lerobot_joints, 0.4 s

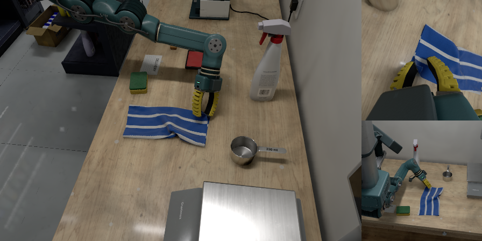R joints 4 58 9 13 -35 -86 54, 550 -219 28, -10 -57 -81, -78 -47 42, 28. Torso joints 299. Base. Camera 580 -823 747, -11 62 -78, 99 13 -4
{"j1.pos": 3.7, "j2.pos": 58.3, "j3.pos": 8.8, "j4.pos": 13.4, "j5.pos": -35.4, "j6.pos": -85.6, "j7.pos": 53.9, "grip.pos": 30, "t1.pos": 299.1, "forward.pos": 0.0, "left.pos": 0.0, "turn_left.pos": 0.0}

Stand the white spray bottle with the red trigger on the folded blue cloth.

{"j1.pos": 4.8, "j2.pos": 55.8, "j3.pos": 13.2, "j4.pos": 15.8, "j5.pos": -29.2, "j6.pos": -86.3, "j7.pos": 50.6, "grip.pos": 33, "t1.pos": 299.1, "forward.pos": 0.0, "left.pos": 0.2, "turn_left.pos": 0.0}
